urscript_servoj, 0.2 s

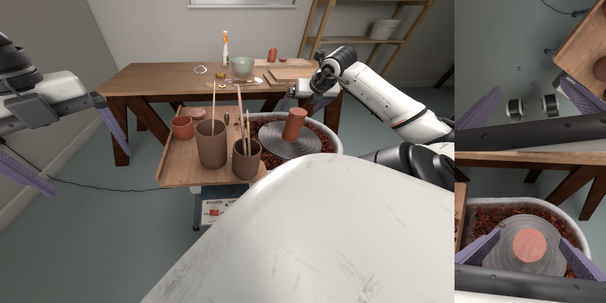R joints 119 121 -98 111 -123 85 -138, 286 -711 116, 33 -49 -81, -82 -57 0, 128. L joints 113 3 -92 70 112 -97 68, 466 -28 196, 0 0 -100, 0 -100 0, 128. Torso joints 65. Camera 124 -62 437, 47 -54 -70, -75 -66 0
servoj([2.0746, 2.1059, -1.7036, 1.9418, -2.1395, 1.4832, -2.4145]) # right
rq_move(0) # right
servoj([1.9684, 0.0574, -1.5983, 1.2203, 1.9468, -1.7008, 1.1837]) # left
rq_move(0) # left
set_torso([0.065])

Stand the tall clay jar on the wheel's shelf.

servoj([2.0822, 2.1356, -1.7756, 1.9476, -2.1736, 1.4215, -2.4002]) # right
servoj([1.9696, 0.0569, -1.5974, 1.2184, 1.9477, -1.7024, 1.1829]) # left
set_torso([0.064])
